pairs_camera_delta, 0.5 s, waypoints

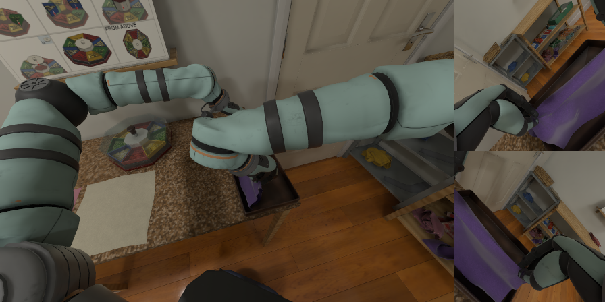R 81 74 387, 3 67 75, 97 -19 13, 0, tips 14 34 103, 21 43 105, 4 48 104. L 35 -67 516, 3 66 75, -97 19 -13, 0, tips 13 -38 102, 18 -48 106, 3 -46 104. Base. Head 20 36. Camera 1264, -8 -65 -75

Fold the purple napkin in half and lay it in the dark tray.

R: position x=+24 y=+10 z=+20 rotation rx=-0.6 ry=-2.5 rz=+2.2 thumb thumb_x=+1 thumb_y=+16 thumb_z=-7 index index_x=-5 index_y=-12 index_z=-6 middle middle_x=+0 middle_y=-4 middle_z=-2 | L: position x=+25 y=+10 z=+20 rotation rx=-0.8 ry=-2.6 rz=+1.8 grip=+1 thumb thumb_x=+2 thumb_y=-13 thumb_z=-6 index index_x=-1 index_y=+14 index_z=-6 middle middle_x=+0 middle_y=+3 middle_z=-2 | base forward=+0 left=+0 turn_left=+0.0
